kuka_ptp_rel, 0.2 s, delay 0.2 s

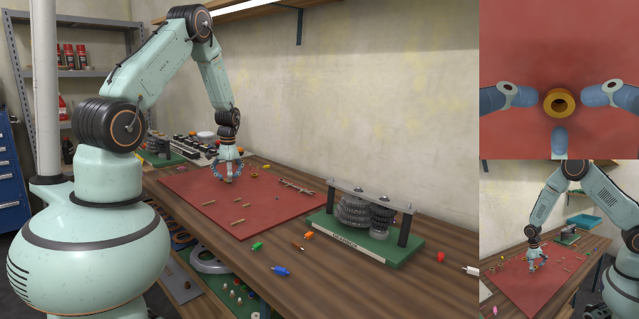R joints -6 36 108 -2 28 -38, 457 52 825, 0 0 -100, 70 71 0, 46, tips 0 -30 133, 27 16 133, -27 16 133. Torso joints 276. Base. Camera -362 -630 1246, 76 58 -30, 61 -79 1

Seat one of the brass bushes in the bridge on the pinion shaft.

GRIP(36.7)
SET_thumb({thumb_x 0.0, thumb_y 0.1, thumb_z 0.1})
SET_index({index_x -2.7, index_y -1.6, index_z -1.7})
SET_middle({middle_x 2.8, middle_y -1.7, middle_z -1.7})
